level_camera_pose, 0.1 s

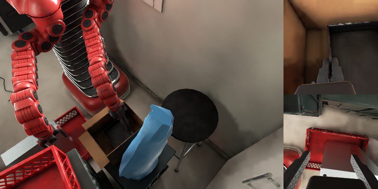R -417 1006 303, -1 100 1, -72 1 -70, 80. L -75 1036 388, 39 80 -46, -76 0 -65, 3. Camera 1729, 0 87 49, 100 0 0
R396751326499600501428501430080 L481759347539580454424500435003

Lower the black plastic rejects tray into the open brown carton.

L481759347539580454424500435026
